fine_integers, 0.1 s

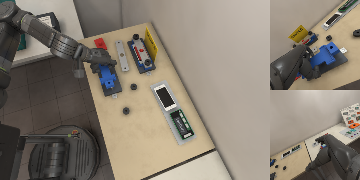R 385 -201 1164, 39 70 -60, 89 -44 7, 96, tips 15 -12 123, 21 106 124, 4 106 125, -13 107 122, -28 104 102. L 423 385 913, 0 0 -100, -96 -30 0, 22, tips 17 -21 107, 17 -71 108, 6 -45 63, -10 -42 56, -22 -42 50. Camera 525 40 1525, 5 37 -93, 100 -6 3
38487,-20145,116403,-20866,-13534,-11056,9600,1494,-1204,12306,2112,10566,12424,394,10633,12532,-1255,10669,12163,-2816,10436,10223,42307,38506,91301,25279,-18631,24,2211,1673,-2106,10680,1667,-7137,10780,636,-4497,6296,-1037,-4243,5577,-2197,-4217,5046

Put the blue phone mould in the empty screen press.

38477,-20148,116405,-20860,-13537,-11064,9600,1492,-1200,12307,2112,10562,12425,393,10631,12533,-1256,10666,12164,-2816,10434,10224,42585,38448,91221,25276,-18631,25,665,1651,-2757,10525,1716,-6518,10600,638,-4506,6298,-1059,-4265,5554,-2148,-4178,5099
